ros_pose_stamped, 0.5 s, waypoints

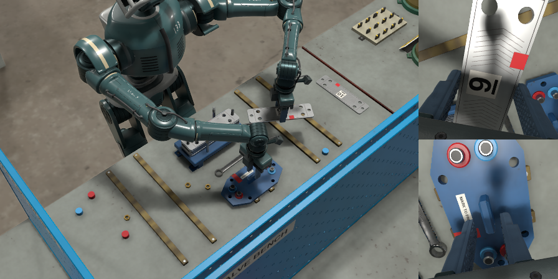R 543 47 894, 0 0 -100, 100 -1 0, 29. L 451 257 973, 0 0 -100, 84 -55 0, 63. Base. Camera 1197 -698 2364, -47 39 -80, 64 77 0
right_pose: {position: {x: 0.5425, y: 0.0469, z: 0.8940}, orientation: {x: 0.710, y: 0.704, z: 0.001, w: 0.002}}
right_gripper: {position: 0.0290}
left_pose: {position: {x: 0.4511, y: 0.2569, z: 0.9731}, orientation: {x: -0.879, y: -0.476, z: 0.000, w: 0.001}}
left_gripper: {position: 0.0627}
base: {forward: 0.0000, left: 0.0000, turn_left: 0.000}

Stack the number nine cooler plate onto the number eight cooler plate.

right_pose: {position: {x: 0.5425, y: 0.0468, z: 0.8936}, orientation: {x: 0.710, y: 0.704, z: 0.000, w: 0.001}}
left_pose: {position: {x: 0.3550, y: 0.1142, z: 1.0042}, orientation: {x: -0.980, y: -0.199, z: 0.001, w: 0.001}}
left_gripper: {position: 0.0527}
